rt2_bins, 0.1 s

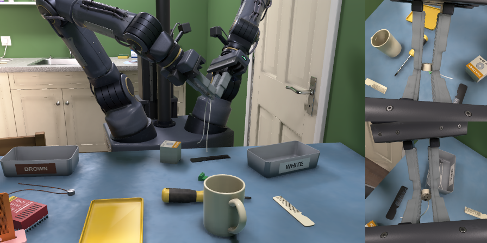R 421 -7 1118, -2 75 -66, 88 32 34, 15. L 417 15 1107, 46 -58 -67, -89 -32 -34, 15. Base. Camera 1216 -346 1304, -90 31 -30, 32 95 0

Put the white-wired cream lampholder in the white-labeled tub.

0 128 128 128 128 128 128 171 128 128 128 128 128 128 255 128 128 128
